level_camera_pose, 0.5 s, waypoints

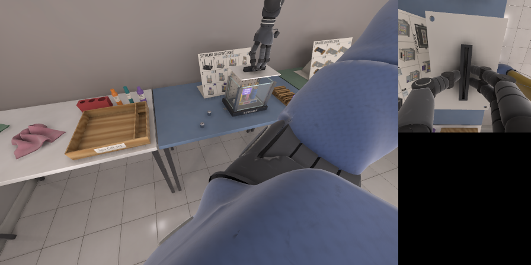R 317 316 781, 0 100 -3, 27 -3 -96, 16, tips 0 -20 175, 15 19 177, -15 19 177. Base. Head -47 48. Camera 593, 0 75 66, 100 0 0
R579579445500600497527497404016t500500500i500500500m500500500 B500500500 E500500

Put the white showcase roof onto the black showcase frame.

R579582445501600497527497404001t500519492i500485495m500485494
